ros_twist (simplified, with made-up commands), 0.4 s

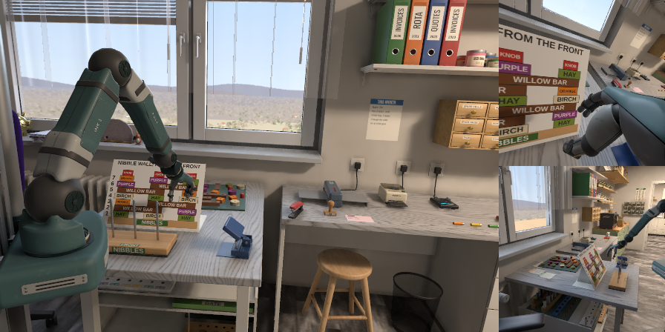R 424 423 922, -13 32 -94, 93 37 0, 58, tips 15 10 124, 24 84 125, 7 84 125. Base. Camera 158 -772 1341, 42 88 -23, 91 -42 4

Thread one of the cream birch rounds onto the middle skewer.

twist: {linear: {x: 0.000, y: 0.001, z: -0.001}, angular: {x: 0.00, y: 0.00, z: 0.00}}
gripper: {position: 0.059}
thumb: {thumb_x: 0.000, thumb_y: 0.000, thumb_z: 0.000}
index: {index_x: 0.000, index_y: 0.000, index_z: 0.000}
middle: {middle_x: 0.000, middle_y: 0.000, middle_z: 0.000}
cmd_vel: {linear: {x: 0.037, y: -0.004}, angular: {z: -0.511}}
